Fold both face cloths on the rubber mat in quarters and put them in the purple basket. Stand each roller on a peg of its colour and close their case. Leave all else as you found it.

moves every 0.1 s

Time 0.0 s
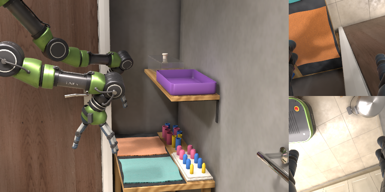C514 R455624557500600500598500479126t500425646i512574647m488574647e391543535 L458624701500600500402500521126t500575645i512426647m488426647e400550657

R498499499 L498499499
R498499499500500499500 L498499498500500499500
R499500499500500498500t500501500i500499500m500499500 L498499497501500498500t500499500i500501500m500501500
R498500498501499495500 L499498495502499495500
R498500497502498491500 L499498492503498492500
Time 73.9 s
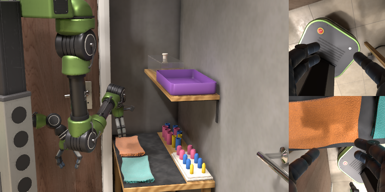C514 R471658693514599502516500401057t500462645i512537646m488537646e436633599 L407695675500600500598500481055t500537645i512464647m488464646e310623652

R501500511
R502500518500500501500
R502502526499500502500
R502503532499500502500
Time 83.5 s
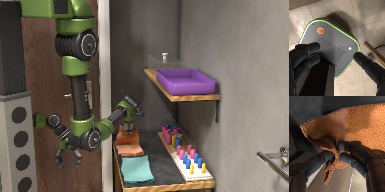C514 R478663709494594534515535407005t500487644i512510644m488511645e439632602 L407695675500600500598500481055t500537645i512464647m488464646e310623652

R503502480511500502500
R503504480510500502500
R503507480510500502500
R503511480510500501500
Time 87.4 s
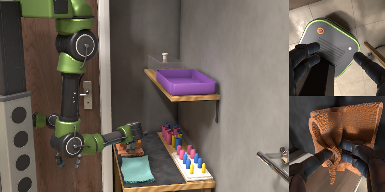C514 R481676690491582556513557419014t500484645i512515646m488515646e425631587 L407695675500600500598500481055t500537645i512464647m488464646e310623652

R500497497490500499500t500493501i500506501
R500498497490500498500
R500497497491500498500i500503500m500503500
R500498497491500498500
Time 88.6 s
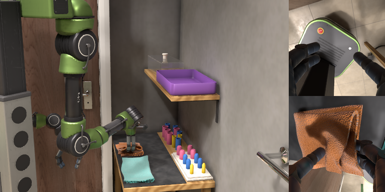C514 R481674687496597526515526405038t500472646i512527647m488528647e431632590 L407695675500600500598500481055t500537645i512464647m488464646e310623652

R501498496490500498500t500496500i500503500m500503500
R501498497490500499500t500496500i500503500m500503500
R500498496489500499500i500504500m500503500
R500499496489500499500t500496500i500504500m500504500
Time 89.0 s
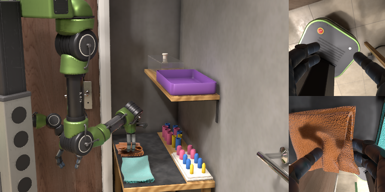C514 R482674686498599514516514402046t500467646i512531647m488531647e433632593 L407695675500600500598500481055t500537645i512464647m488464646e310623652

R500498496490500498500i500504500m500504500
R501498496490500498500t500496500i500504500m500504500
R500498495491500498500t500497500i500504500m500504500
R500499495492500498500t500496500i500504500m500504500
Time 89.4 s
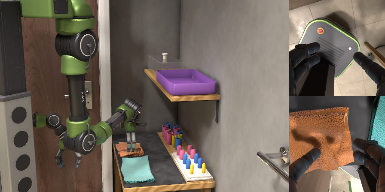C514 R482674684500600502516502401055t500463646i512536647m488535647e436633596 L407695675500600500598500481055t500537645i512464647m488464646e310623652

R500499494493500499500t500496500i500504500m500504500
R501499494494500499500
R501499494495500499500t500497500i500503500m500503500
R501500493495500499500
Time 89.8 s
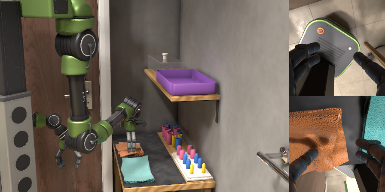C514 R482673682501600494516494401062t500460646i512539647m488539647e437633598 L407695675500600500598500481055t500537645i512464647m488464646e310623652

R501500493t500498500i500502500m500502500
R501500492497500500500
R501500492497500500500t500498500i500502500m500502500
R501500491497500499500
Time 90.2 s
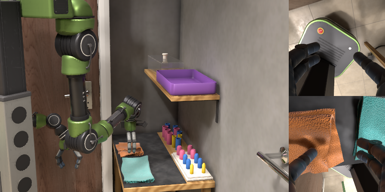C514 R483674679501599490516490402066t500458646i512541647m488541647e437633598 L407695675500600500598500481055t500537645i512464647m488464646e310623652

R501500491497500499500m500502500
R501500490
R501500490498500500500t500499500i500501500
R501501489
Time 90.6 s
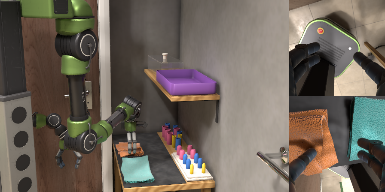C514 R483674676502599487516487402068t500457646i512542647m488542647e436633597 L407695675500600500598500481055t500537645i512464647m488464646e310623652

R501501489
hold
hold
hold
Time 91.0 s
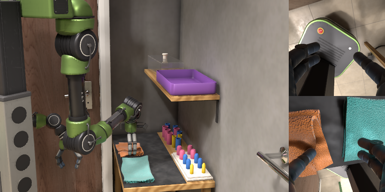C514 R483674674502599486516486402069t500456646i512542647m488543647e435633596 L407695675500600500598500481055t500537645i512464647m488464646e310623652

hold
R500499498
R501499497t500501500i500499500m500499500
R501498494500501500500
R501497492t500500499i500500499
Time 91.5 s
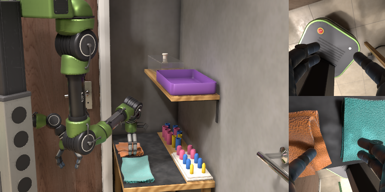C514 R484674673502599486515486402068t500457646i512542647m488542647e435633595 L407695675500600500598500481055t500537645i512464647m488464646e310623652

R501497489500502499500t500504500i500497500m500497500
R502498487500502499500t500502500i500498500m500498500
R502499486500503500500t500505500i500496500m500496500
R503500485501503500500t500502500i500498500m500498500
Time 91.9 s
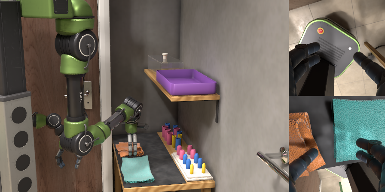C514 R484673668502599486513486402061t500460645i512539647m488539647e433632593 L407695675500600500598500481055t500537645i512464647m488464646e310623652

R505502485502503500500t500505500i500496500m500496500
R506504485504503500500t500501500i500499500m500499500
R506505488504502501500
R505506491503502501500
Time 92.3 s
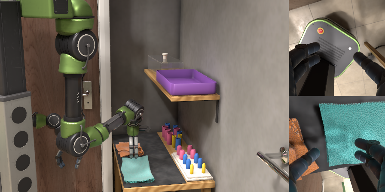C514 R486675664501600490510490401058t500462645i512537647m488538647e430632590 L407695675500600500598500481055t500537645i512464647m488464646e310623652

R503508494
R501510497
R500511499
R500511500
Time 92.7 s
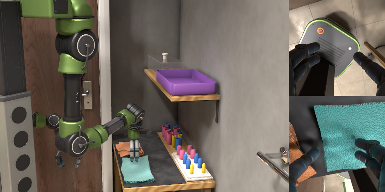C514 R487678663500600491509491401058t500462645i512538647m488538647e429632589 L407695675500600500598500481055t500537645i512464647m488464646e310623652

R500509500
R500506499
hold
hold
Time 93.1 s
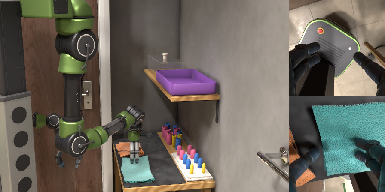C514 R487680663501600491509491401058t500462645i512537647m488537647e428632589 L407695675500600500598500481055t500537645i512464647m488464646e310623652

hold
R500500499t500501500i500499500m500499500
R500500498t500504500i500497500m500497500
R500500496t500503500
R500500496t500504500i500497500m500497500
R500500496499500500500t500508498i500493499m500493499
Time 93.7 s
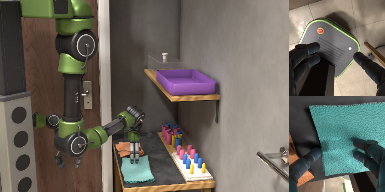C514 R487680662501600491509491401051t500466645i512534646m488534646e428632589 L407695675500600500598500481055t500537645i512464647m488464646e310623652

R500500496t500501500i500499500m500499500
R500500496t500506499i500495499m500495499
R500500496t500510498i500491499m500491499
R500500496499500500500t500514497i500489498m500489498
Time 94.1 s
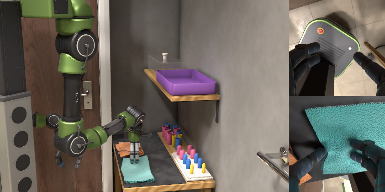C514 R487680661501599490509490401036t500474644i512528646m488528646e428632589 L407695675500600500598500481055t500537645i512464647m488464646e310623652

R500500496t500512497i500490498m500490498
R500500496t500510498i500491498m500491498
R500501496499500499500i500493499m500493499
R500500497t500502501i500496500m500496500
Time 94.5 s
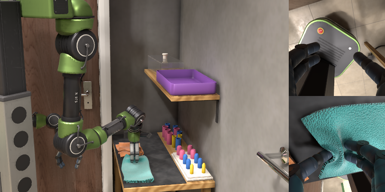C514 R487680659501599489509488401017t500485641i512519644m488519644e427632588 L407695675500600500598500481055t500537645i512464647m488464646e310623652

R500500497498500500500t500499502i500498501m500498501
R500500497t500497502i500500501m500500501
R500500496498500500500t500499501i500499501m500499501
R500500496t500499501i500500501m500500501
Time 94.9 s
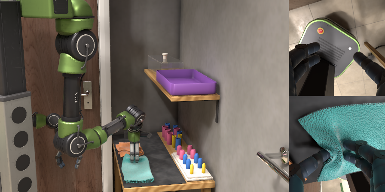C514 R488680659501599487509487401018t500483644i512518645m488518645e427632588 L407695675500600500598500481055t500537645i512464647m488464646e310623652

R500500496498500500500t500500501i500499501
R500501496498500500500t500505499i500497500m500497500
R500501496498500500500t500508498i500495499m500495499
R500501495498500499500t500511496i500493498m500492498
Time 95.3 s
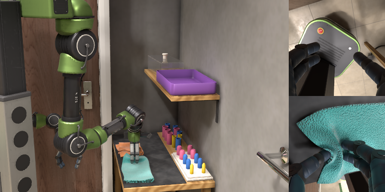C514 R488680657501599484509484402012t500486643i512515645m488515645e428632589 L407695675500600500598500481055t500537645i512464647m488464646e310623652

R500500496497500499500t500510497i500493498m500493498
R500500496i500493498m500493498
R500500497497500500500t500507498
R500501496497500500500t500507498i500494499m500494499
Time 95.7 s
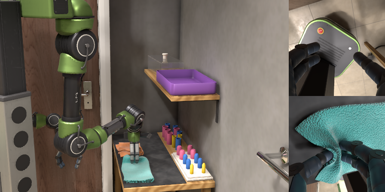C514 R488680656502598481508481402005t500489643i512511644m488511644e428632589 L407695675500600500598500481055t500537645i512464647m488464646e310623652

R500500496496500500500t500508497
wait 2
Rt500506498i500497499m500496499
Rt500507498i500496499
Rt500509497i500494498m500494498
hold
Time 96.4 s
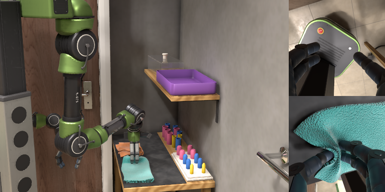C514 R488680656502598478509478403004t500489644i512510645m488510645e428632589 L407695675500600500598500481055t500537645i512464647m488464646e310623652

Rt500510496i500493498m500493498
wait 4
Rm500493497
hold
hold
R500499498
R500497498501500500500
R500493497503500500500
R500488497505500500500
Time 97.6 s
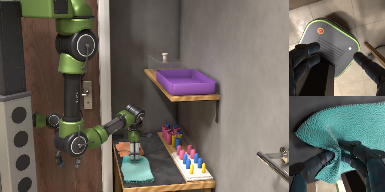C514 R488679655502598480509479403003t500490643i512510645m488510645e428632589 L407695675500600500598500481055t500537645i512464647m488464646e310623652

R500484496506500500500i500493497
R500481495507499500500t500509496
R500481493508500500500
R501482492509500501500
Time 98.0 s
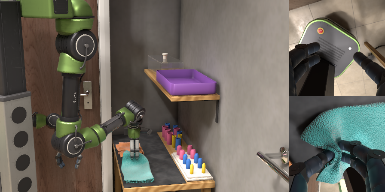C514 R488673654502599487509487401002t500490643i512510645m488510645e425631587 L407695675500600500598500481055t500537645i512464647m488464646e310623652

R501484491509500501500
R501485491509500501500
R501486490509500501500
R501486489509500501500
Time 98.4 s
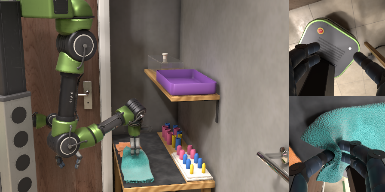C514 R488668651501600498509498400002t500490643i512510645m488510645e421631586 L407695675500600500598500481055t500537645i512464647m488464646e310623652

R501487488509500501500
R501488488509500501500
R501491487509500501500
R501493487509500501500
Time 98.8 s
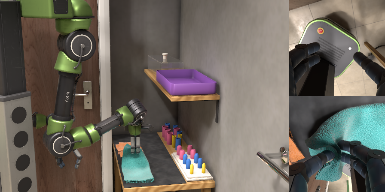C514 R489664647500600509509509401002t500490643i512510645m488510645e416630586 L407695675500600500598500481055t500537645i512464647m488464646e310623652

R501496487509500502500
R501498487509500501500
R502499486509500501500
R501500486509500501500
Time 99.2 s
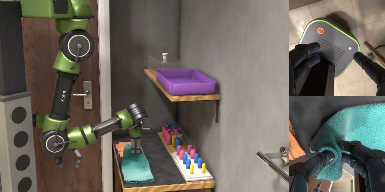C514 R489663643498598520509520402002t500490643i512509645m488509645e411629589 L407695675500600500598500481055t500537645i512464647m488464646e310623652

R501501485509500501500
R501501485509500501500
R502502484509500501500
R502501484509500501500i500494498
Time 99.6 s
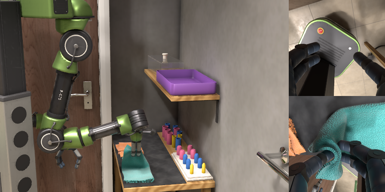C514 R489663638497595531508531405002t500490643i512509644m488509644e408628593 L407695675500600500598500481055t500537645i512464647m488464646e310623652

R502502484509500501500
R502502483508500501500
R502504483508500501500
R502505482509500501500
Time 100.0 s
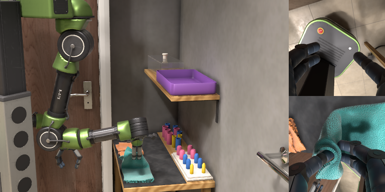C514 R490664633496591541508541409002t500490643i512509645m488509644e408628598 L407695675500600500598500481055t500537645i512464647m488464646e310623652

R501509482509500501500
R501512482509500501500
R501514482509500501500
R502515483509500501500
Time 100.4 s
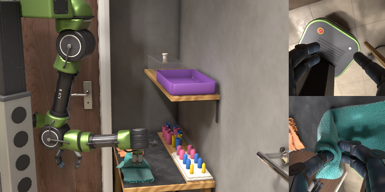C514 R490667627495586551508551414002t500490643i512509645m488509644e410629602 L407695675500600500598500481055t500537645i512464647m488464646e310623652

R502516484508500501500
R502516485507500501500
R501514489505500500500
R501511493504500500500
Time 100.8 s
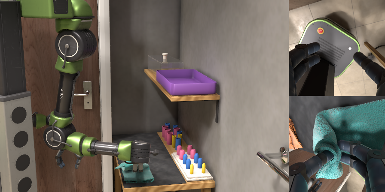C514 R491673622495581559507559419002t500490643i512509645m488509644e415630604 L407695675500600500598500481055t500537645i512464647m488464646e310623652

hold
hold
hold
hold
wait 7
